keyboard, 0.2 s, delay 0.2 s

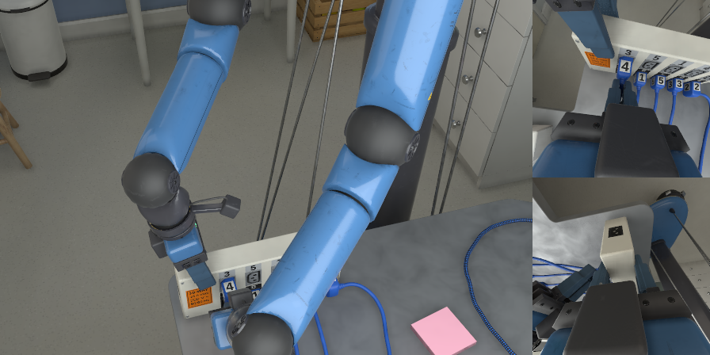R -102 838 637, 24 97 7, -28 0 96, 45. L -46 866 574, -20 71 67, 96 0 28, 9. Base. Camera 938, 0 70 71, 100 0 0

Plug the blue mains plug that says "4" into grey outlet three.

R> d1 r2 s4 k1 e1 x10 L> a1 f2 w6 x8
